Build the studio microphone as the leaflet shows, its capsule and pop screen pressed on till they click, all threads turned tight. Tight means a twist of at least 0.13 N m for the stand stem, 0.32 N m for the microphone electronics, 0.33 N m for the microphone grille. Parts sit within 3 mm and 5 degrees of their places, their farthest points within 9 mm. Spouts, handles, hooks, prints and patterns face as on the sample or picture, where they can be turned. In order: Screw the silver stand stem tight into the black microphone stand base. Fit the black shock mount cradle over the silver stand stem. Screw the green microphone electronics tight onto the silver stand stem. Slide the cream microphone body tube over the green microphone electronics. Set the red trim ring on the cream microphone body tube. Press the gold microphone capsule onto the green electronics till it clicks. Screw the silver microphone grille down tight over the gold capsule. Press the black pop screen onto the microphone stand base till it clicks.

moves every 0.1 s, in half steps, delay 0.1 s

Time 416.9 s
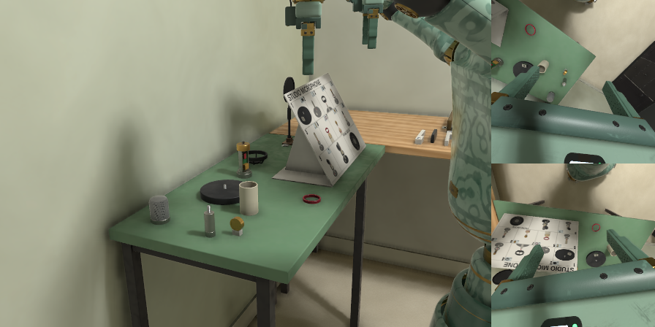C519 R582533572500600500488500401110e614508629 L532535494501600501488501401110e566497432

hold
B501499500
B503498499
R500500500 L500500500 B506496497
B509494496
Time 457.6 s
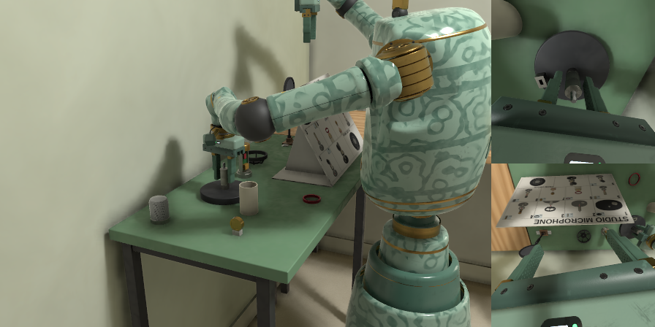C519 R551533628500600500474500403110e590508679 L482621561498600501412498547037e505560493

L500498500503394500500
L501498499503394497500
L503500500503392497500
L501500499503392500500
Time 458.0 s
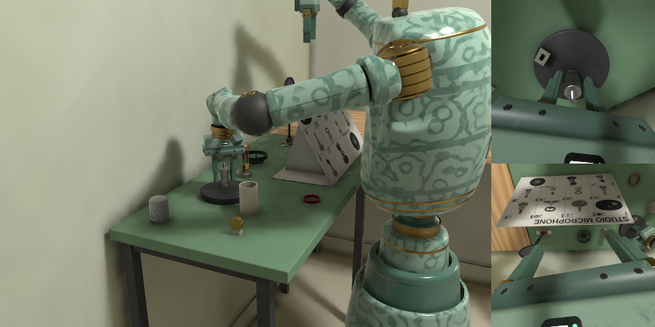C519 R551533628500600500474500403110e590508679 L482621562498600500405498468037e504556493

L501498499503392500500
L501498499504392499500
L500500500504394499500
L500498500501394499500
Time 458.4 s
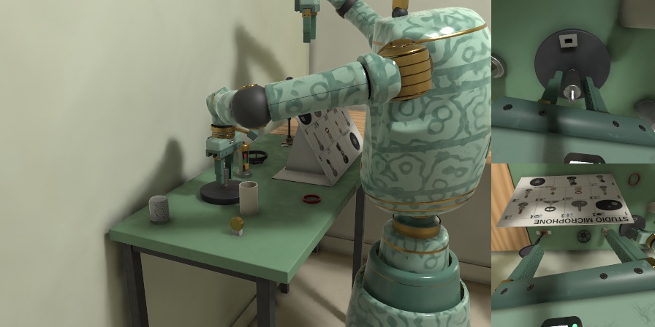C519 R551533628500600500474500403110e590508679 L482621561498600500460500408037e503553493

L501498499501392499500
L501498499503392500500
L501500499503394500500
L500500500504394499500
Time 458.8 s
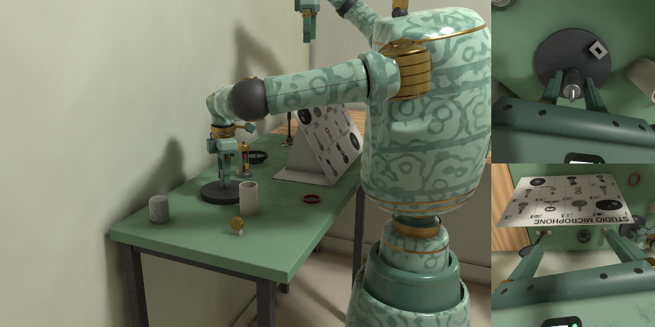C519 R551533628500600500474500403110e590508679 L482621561498600500540501408037e503549494

L500498500503400500500
L501498499501438501500
L503498500500478500500
hold
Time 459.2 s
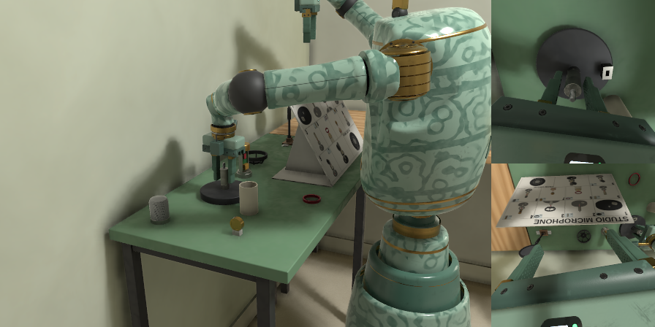C519 R551533628500600500474500403110e590508679 L482621561498600500588502453037e502546495

L500500500500502500479
hold
hold
hold
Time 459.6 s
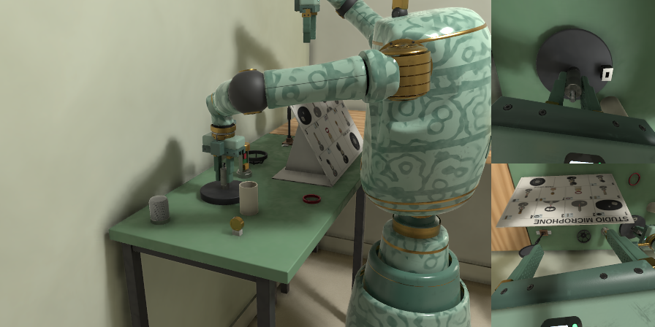C519 R551533628500600500474500403110e590508679 L482621561498600500589502454024e502546495

L501500499501506501500
L501500499501540501500
L501500499499578501500
L501500499499596501500
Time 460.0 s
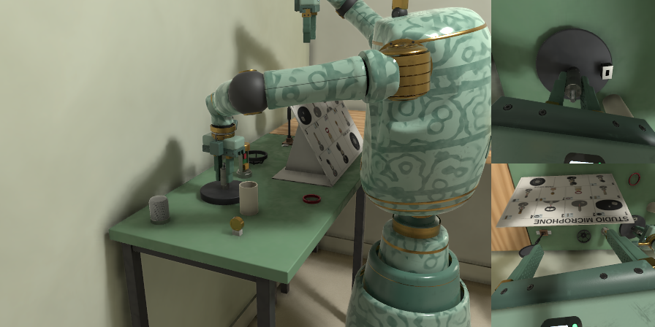C519 R551533628500600500474500403110e590508679 L482621561498600500582501443024e503547495

L501500499499600501500
L501500499499600501500
L501502499497600503500
L503502497497600503500
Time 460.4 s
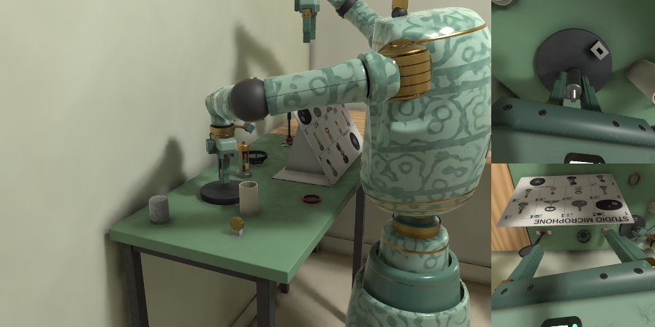C519 R551533628500600500474500403110e590508679 L482621562499600501523501403023e503550494

L503502497497598503504
L503502497497598503500
L502502496497600503500
L502504496496600504500
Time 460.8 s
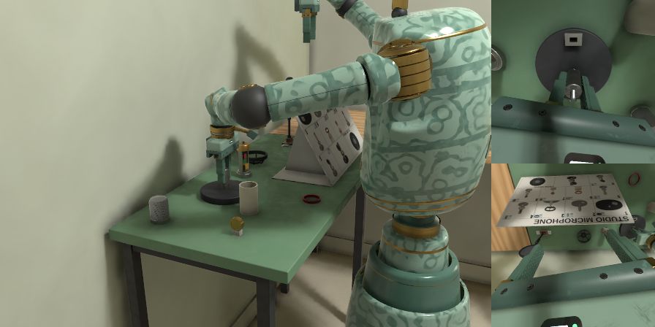C519 R551533628500600500474500403110e590508679 L482621562499600501451500413023e504554493

L502504496496600504500
L500504494496600504500
L500504494496600504500
L500504494497600506500
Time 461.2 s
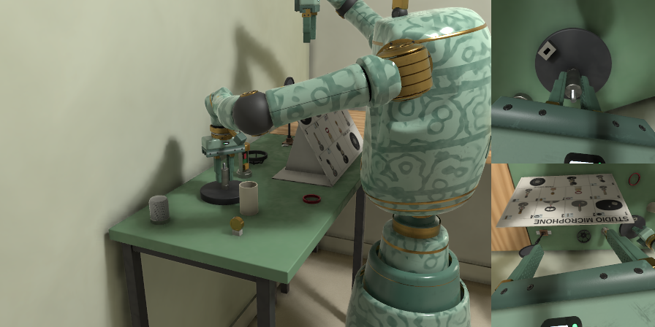C519 R551533628500600500474500403110e590508679 L482622562500600501405500470023e504557493

L500504494496598507500
L497506494496598507500
L497506494496594507500
L497506494497560506500
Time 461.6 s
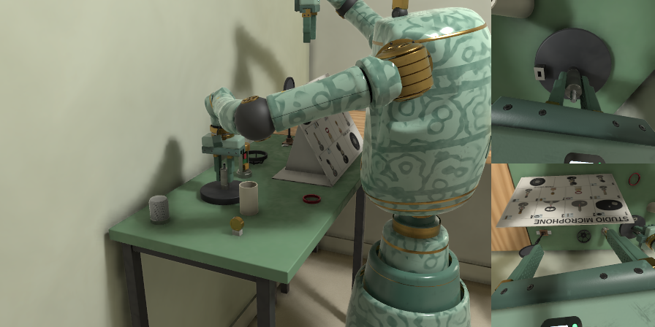C519 R551533628500600500474500403110e590508679 L483622562500600501410500543023e505560493

hold
hold
hold
L497506497500504506514
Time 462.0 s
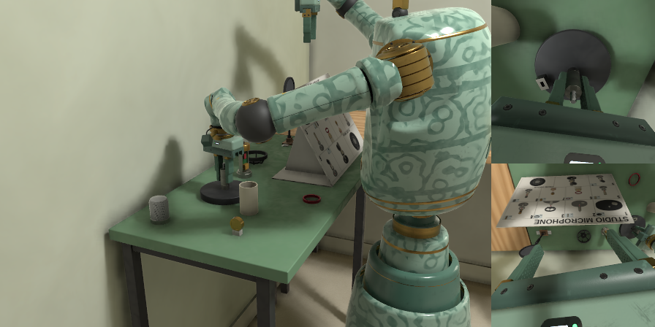C519 R551533628500600500474500403110e590508679 L482622562500600501423500563023e505561493

hold
L499504499
hold
hold
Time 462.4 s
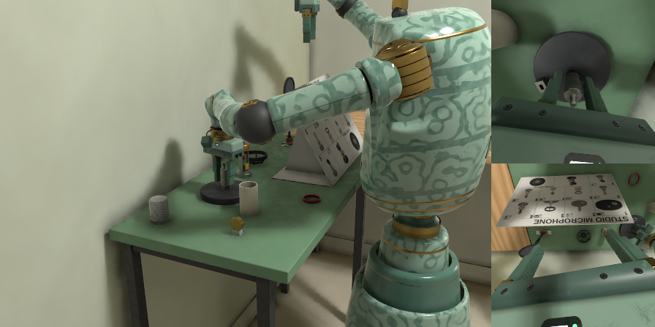C519 R551533628500600500474500403110e590508679 L482623561499600501423499564038e506561493

hold
hold
Re504494499
Re517482498
Re523474495
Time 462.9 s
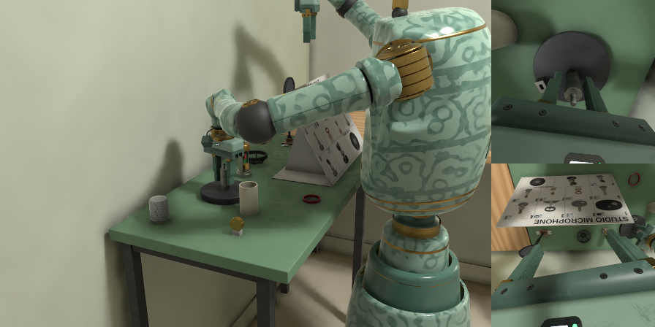C519 R551533628500600500474500403110e590507679 L482622561498600501424498565038e506561493

Re526472492
Re527470491
Re523476492
hold
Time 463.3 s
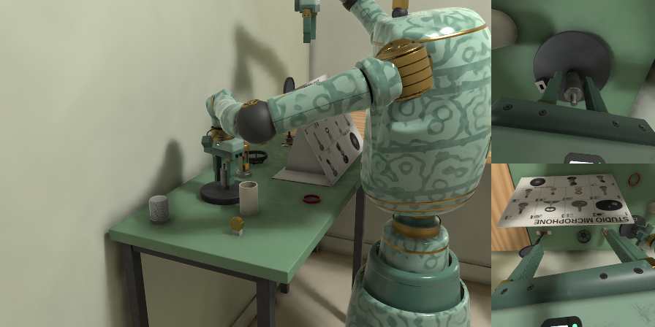C519 R551533628500600500474500403110e596501677 L482623561498600501424498565038e506561493

hold
hold
R478510523 L501464499
R456524544 L503426497
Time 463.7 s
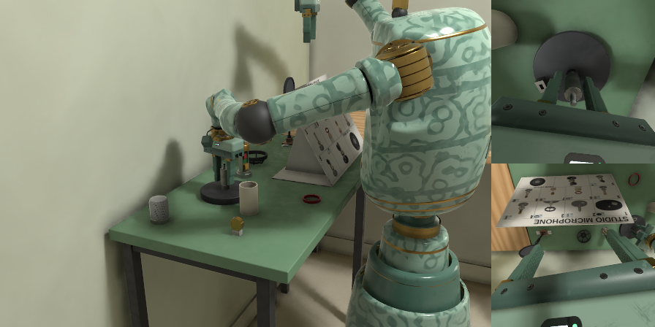C519 R551533628500600500474500403110e597500677 L482622561498600501424498565038e506561493

R453550547 L503408494
R458576543 L512406486
R462590536 L532418464499500499500
R465594533 L550436439
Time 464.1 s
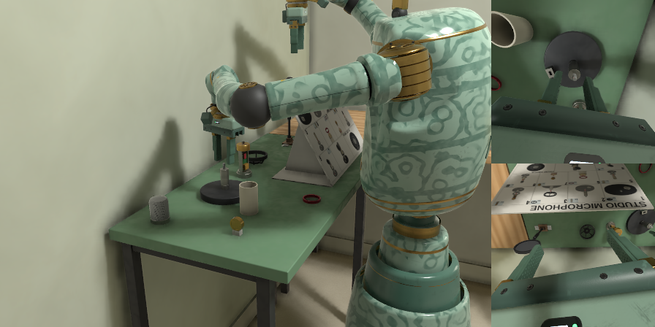C519 R541543637500600500474500403110e595506680 L483604560498600501424498565038e503550490

R467594529 L560450427
R467596523 L563458424
R466598516 L564460425499500496500
R463598510e474532502 L564458426
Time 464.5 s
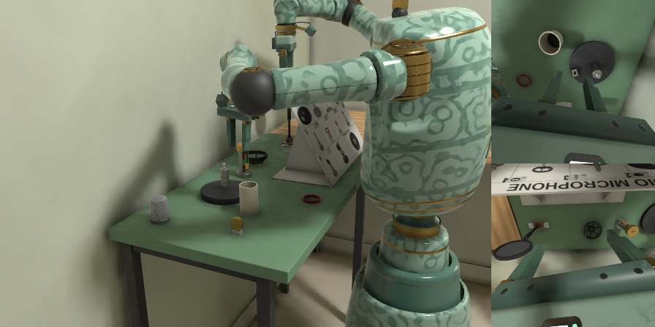C519 R533564643500600500474500403110e592515682 L495592546497600501424497565038e505541474

R462598503 L564456425
R462598495 L563456424497500497500
R461596488 L563460424
R459596483 L563468427
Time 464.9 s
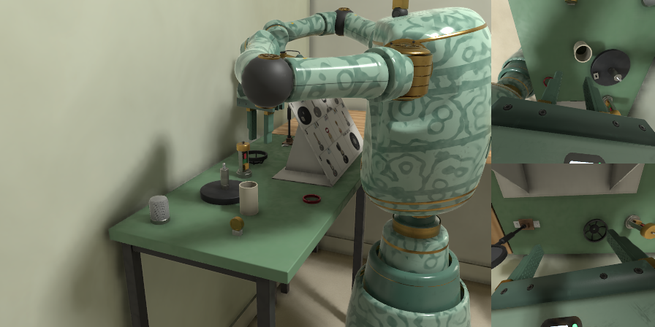C519 R525586644501600500474500403110e585523682 L509582530499600501424498565038e511534458

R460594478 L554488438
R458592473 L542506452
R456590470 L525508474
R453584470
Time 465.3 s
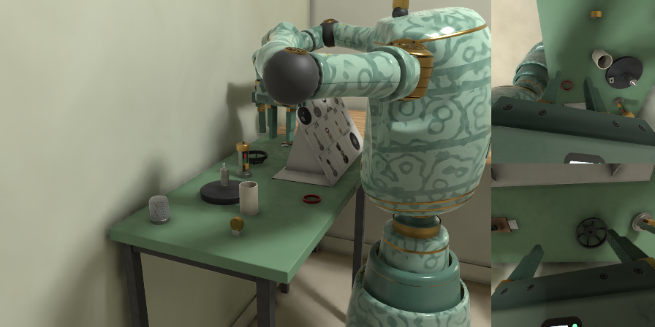C519 R516606640501600500474500403110e573532677 L521579517499600501424499565038e520531445

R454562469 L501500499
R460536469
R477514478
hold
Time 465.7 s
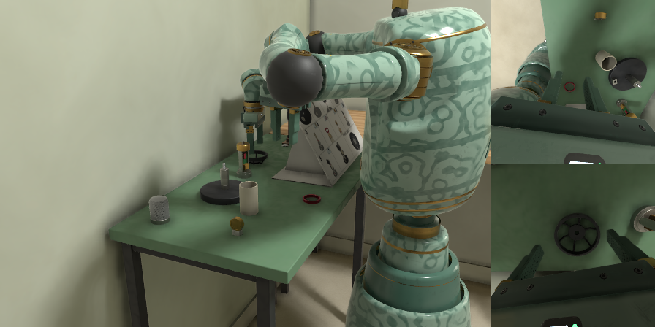C519 R506620634501600500474500403110e562540670 L521580516500600500424500565038e520531444

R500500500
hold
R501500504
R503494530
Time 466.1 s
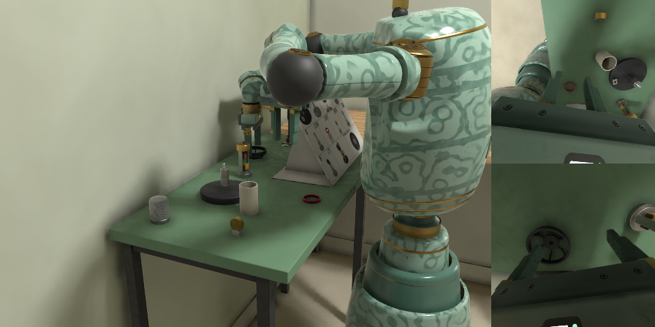C519 R505620633500600500474500403110e561540669 L521580516500600500424500565038e520531444

R504490557
R504494562
R503500552
R501500530
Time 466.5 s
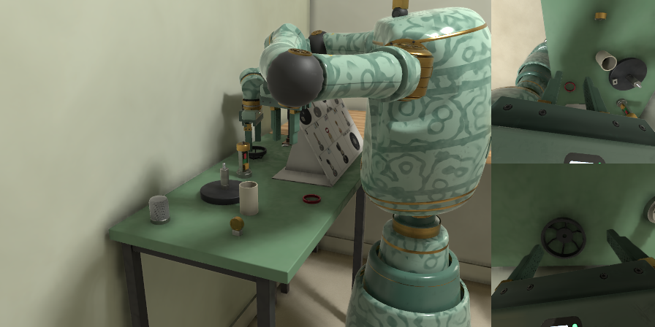C519 R506619643500600500474500403110e565539673 L522580516500600500424500565038e520531444

hold
R501498501
hold
hold
hold
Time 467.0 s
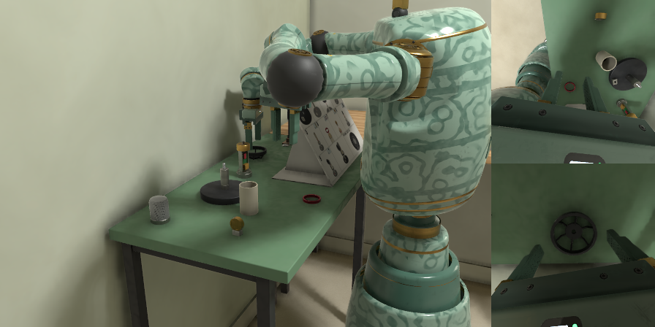C519 R506620647500600500474500403110e567539674 L521580515500600500424500565038e520531444

R500510497
R502522496
R501530499
R501532499
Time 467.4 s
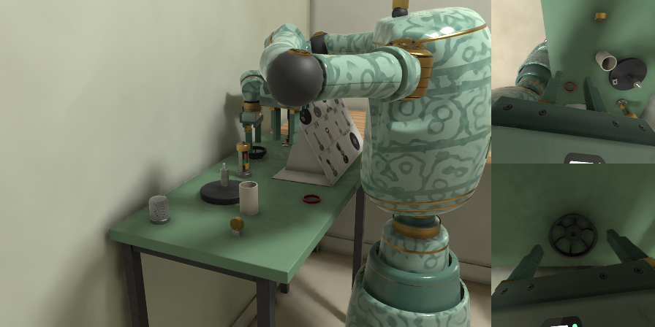C519 R506623646500600500474500403110e566541673 L521580515500600500424500565038e520531444

R501528499
R501522499
R500514500
R500508500
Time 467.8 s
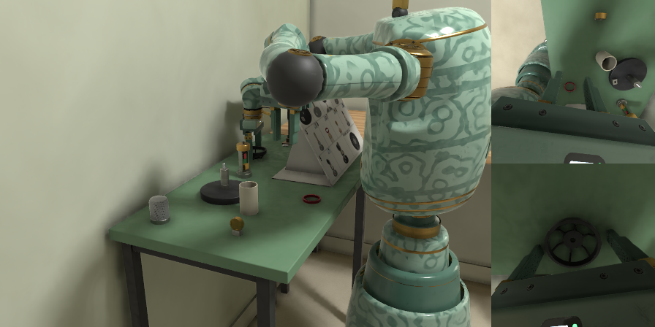C519 R506629646500600500474500403110e565544672 L521580515500600500424500565038e520531444

hold
hold
R501500501500500500472
hold
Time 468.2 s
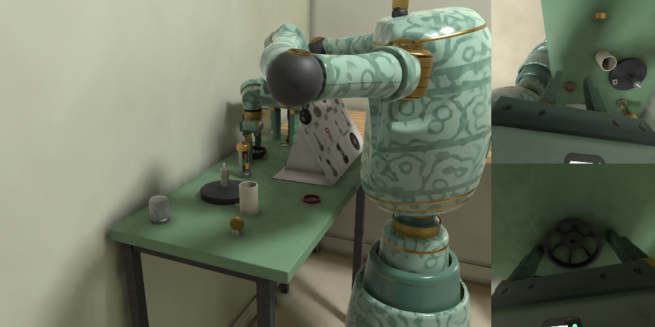C519 R506629646500600500474500403109e565545672 L521580515500600500424500565038e520531444

hold
R501498499
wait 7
R500468500
R500436500
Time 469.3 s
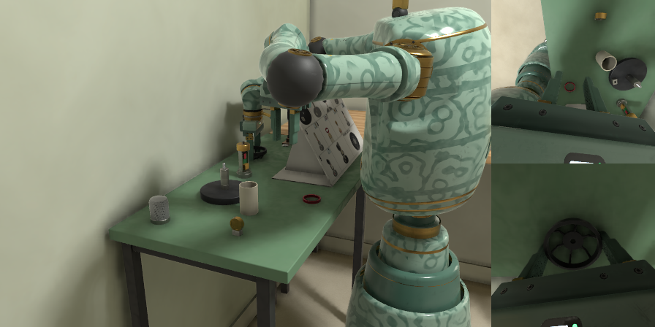C519 R506629646500600500474500403085e565545672 L521580516500600500424500565038e520531444

R492414497500502500500
R479404492
R469404482500502500500
R461414468
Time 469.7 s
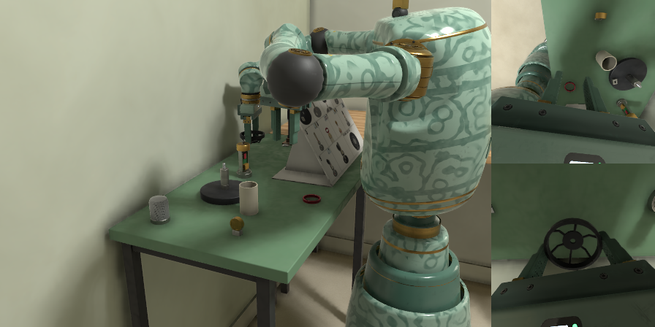C519 R503612646500600500473500404085e566536673 L522580516500600500424500565038e520531444

R452434449500502500500
R445458430
R442478420500502500500
R442490415
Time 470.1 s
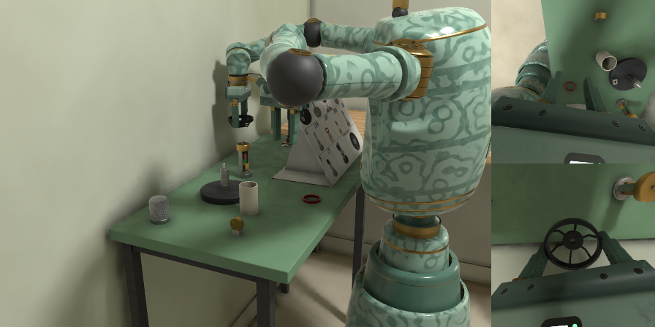C519 R493598635500600500472500404085e557529664 L522580516500600500424500565038e520531444

R446498411
R452500408501502501500
R462498404
R470498402499502501500
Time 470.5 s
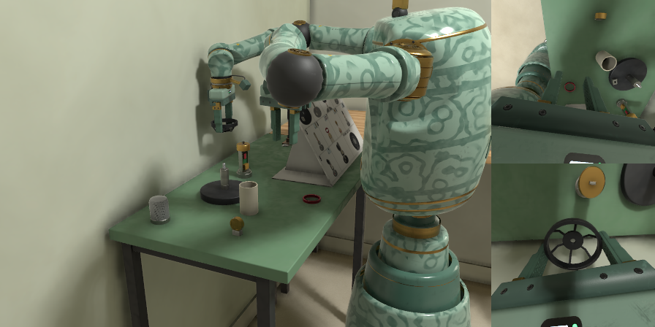C519 R481597616501600500471501404085e544530647 L521580516500600500424500565038e520531444

R482500399499502501500
R492500398
R499500397500502503500
R503504398
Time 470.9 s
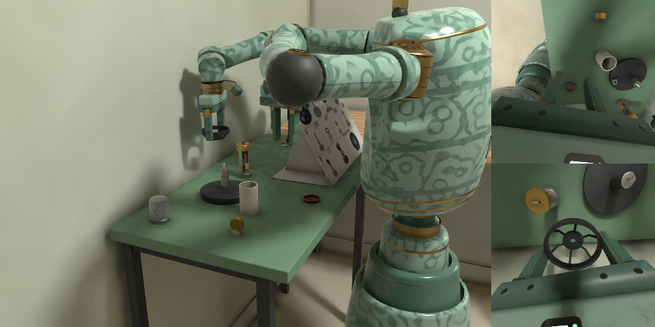C519 R476597594501600500470500405085e537531629 L521580516500600500424500565038e520531444

R506510398
R508514404500502500500
R509518422
R509518442
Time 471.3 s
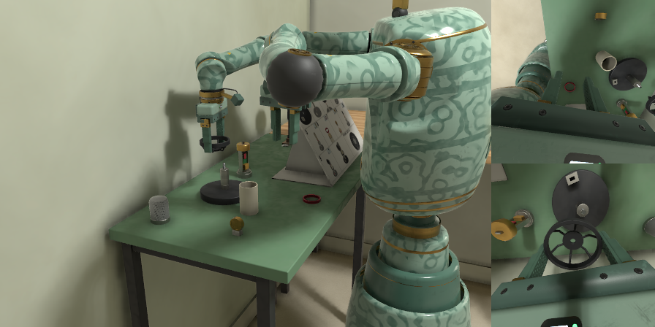C519 R476599571500600501468501405085e534534612 L521580515500600500424500565038e520531444

R507512469499500501500
hold
R500498500
hold
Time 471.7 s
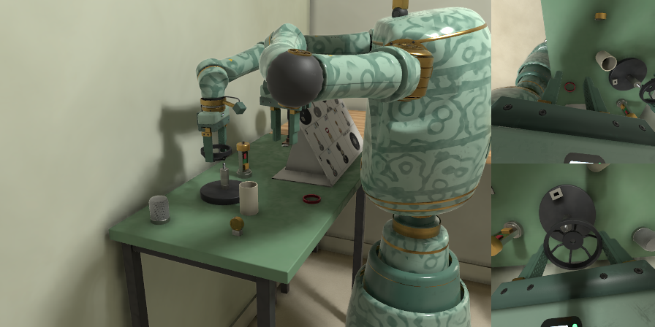C519 R478602563500600500468500405085e534536606 L521580515500600500424500565038e520531444

hold
R514500503
R525502506
R522504506
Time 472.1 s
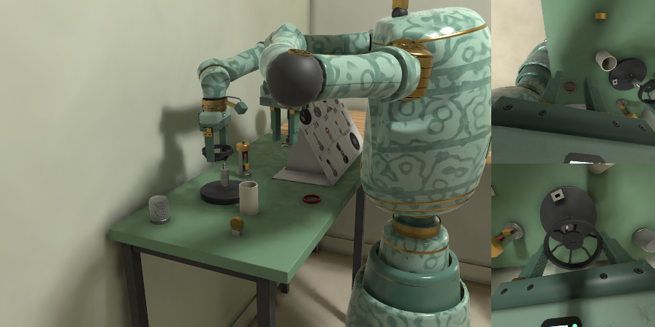C519 R479602564500600500468500405085e534536608 L521580515500600500424500565038e520531444

R517506503
R510508502
R506510500
R503510500
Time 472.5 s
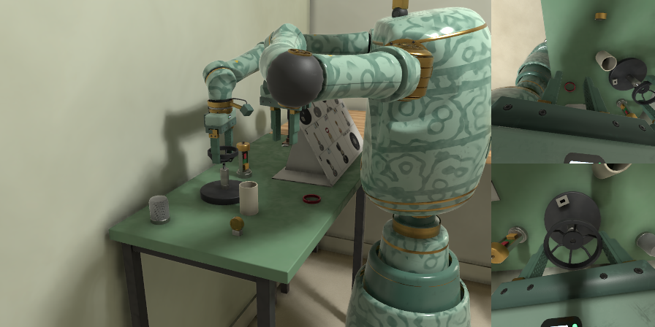C519 R482604564499600500468500405085e534536612 L521580515500600500424500565038e520531444

R500508500
R500508500
R503510500
R501508501
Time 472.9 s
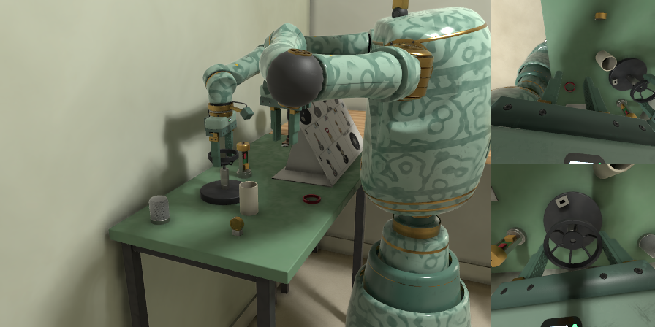C519 R482606564500600500468500405085e534537612 L521580515500600500424500565038e520531444

R500502500
hold
hold
R500504500
R500512500
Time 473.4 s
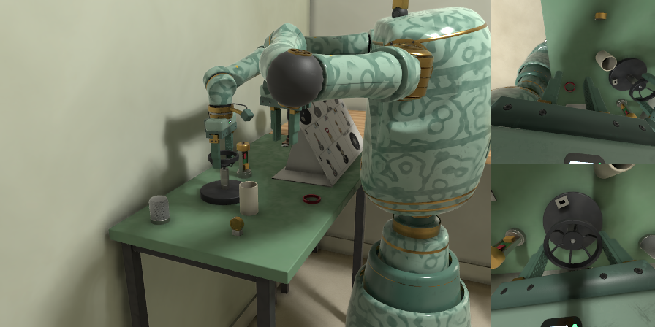C519 R482607564500600500468500405085e534538612 L521580515500600500424500565038e520531444

R501512501
R501508501
hold
R501502499
